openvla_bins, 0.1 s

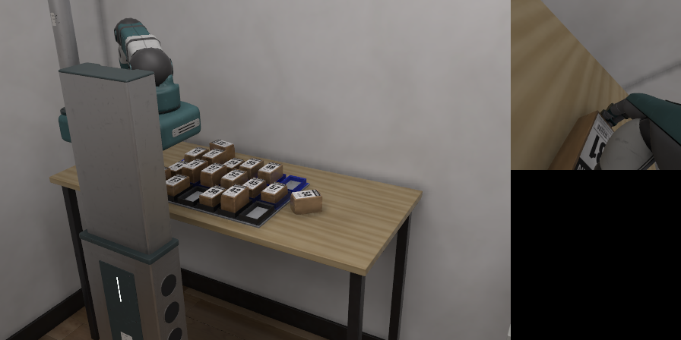R -469 -39 2143, 22 83 51, -60 -29 74, 96, tips 17 -11 123, 21 104 124, 3 100 125. Base. Camera 851, -3 -91 -40

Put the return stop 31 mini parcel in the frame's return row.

128 128 128 122 140 148 220 127 128 128 128 128 128 128 127 128 128 128 128
